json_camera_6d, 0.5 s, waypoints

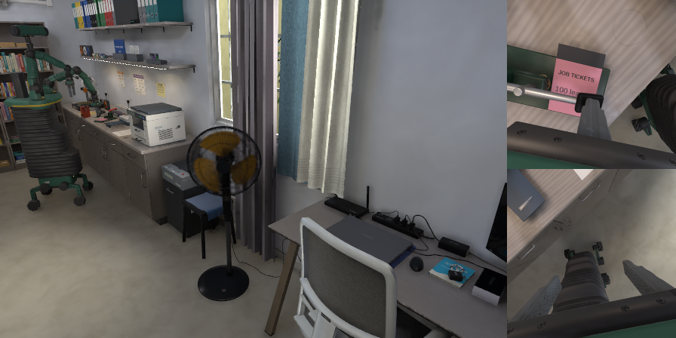R -1836 -751 3383, 0 93 37, 23 36 -91, 110. L -1864 -653 3991, 2 92 38, -40 36 -85, 0. Base. Camera 1740, 0 -93 -37
{"right": {"position": [-1.836, -0.751, 3.383], "rotation": [0.973, -0.088, 0.211, 0.229, 0.357, -0.906], "gripper": 0.110}, "left": {"position": [-1.864, -0.653, 3.991], "rotation": [0.919, 0.139, -0.370, -0.395, 0.359, -0.846], "gripper": 0.000}, "base": [0.000, 0.000, 0.000]}

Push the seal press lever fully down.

{"right": {"position": [-1.833, -0.752, 3.385], "rotation": [0.973, -0.086, 0.212, 0.229, 0.355, -0.906], "gripper": 0.110}, "left": {"position": [-1.863, -0.671, 3.985], "rotation": [0.918, 0.141, -0.370, -0.395, 0.339, -0.854], "gripper": 0.000}, "base": [0.000, 0.000, 0.000]}
